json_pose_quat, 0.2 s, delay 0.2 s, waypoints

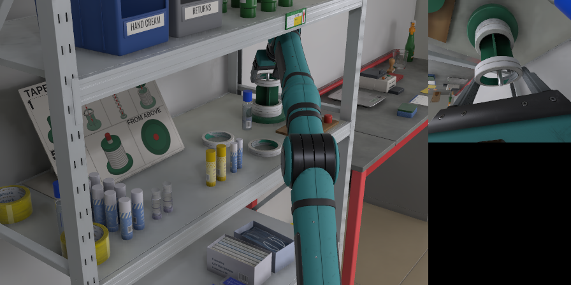R 541 -953 136, 37 -49 -79, 80 60 0, 90. Base. Camera -65 787 715, 38 -83 -40, -91 -41 0
{"arm": {"position": [0.541, -0.953, 0.136], "rotation": [0.289, 0.425, 0.846, -0.145], "gripper": 0.090}, "base": [0.000, 0.000, 0.000]}

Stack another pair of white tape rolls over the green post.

{"arm": {"position": [0.544, -0.953, 0.129], "gripper": 0.085}, "base": [0.001, 0.000, 0.000]}
